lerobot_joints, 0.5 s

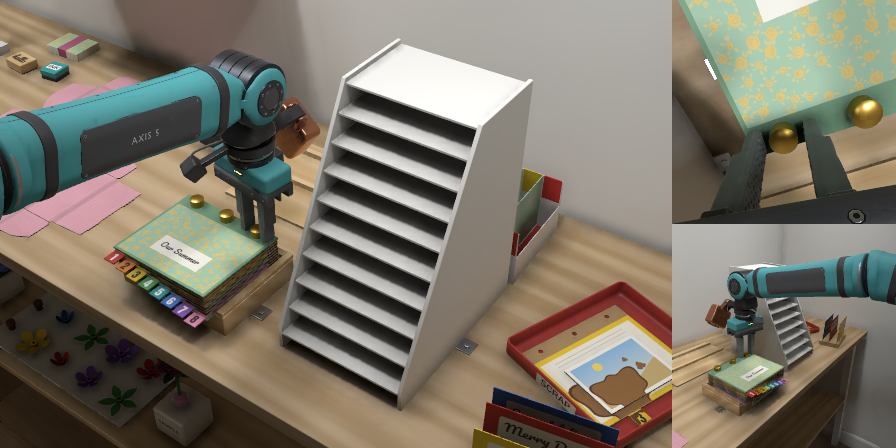R joints 11 18 84 0 78 7, 821 -142 94, 0 1 -100, 30 95 0, 30. Base. Camera -3 -709 884, 69 37 -62, 46 -89 -2
{"j1.pos": 10.7, "j2.pos": 17.8, "j3.pos": 84.2, "j4.pos": 0.3, "j5.pos": 77.9, "j6.pos": 6.9, "grip.pos": 28, "forward.pos": 0.0, "left.pos": 0.0, "turn_left.pos": 0.0}

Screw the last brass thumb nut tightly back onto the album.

{"j1.pos": 8.8, "j2.pos": 15.3, "j3.pos": 78.6, "j4.pos": 0.3, "j5.pos": 86.1, "j6.pos": 6.8, "grip.pos": 64, "forward.pos": -0.1, "left.pos": 0.0, "turn_left.pos": 0.0}
